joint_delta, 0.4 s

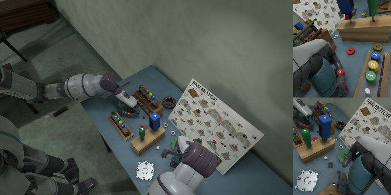R joints 22 43 0 109 69 -98 -12, 534 -360 201, -30 7 -95, 77 61 -20, 8, tips 24 38 133, 26 78 136, 9 54 92. L joints 19 25 -28 110 43 -71 -5, 527 39 28, -14 -14 -98, -73 69 1, 6, tips 24 -38 132, 27 -75 135, 9 -53 85. Torso joints 564. Base. Camera 286 -554 999, 32 53 -79, 84 -55 -2

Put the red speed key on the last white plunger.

Rt500499500i500500500m500500499 L458518523613455455596494t500498499i501503499m500498496 B500500500
